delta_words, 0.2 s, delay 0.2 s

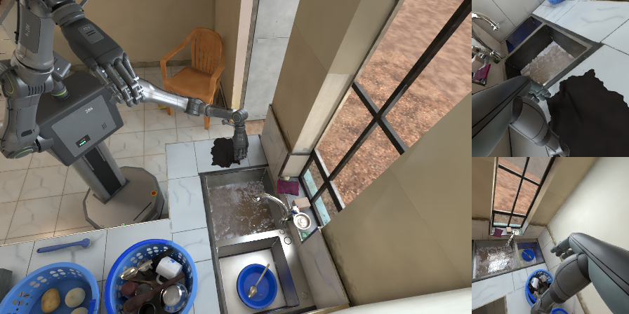R -271 444 532, 0 100 0, 84 0 -55, 114, tips 18 -13 147, 25 124 148, 5 125 149, -15 125 145, -33 123 122. L 103 1242 943, -2 97 22, -15 -22 96, 110, tips 18 8 148, 25 -120 149, 5 -120 149, -15 -121 145, -33 -118 125. Camera 2103, 7 81 58, 100 -8 0

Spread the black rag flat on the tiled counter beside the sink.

R right 0 L left 2 down 27 away 1 cw 1 open 1t500500500i500500500m500499501r500500500l499499499
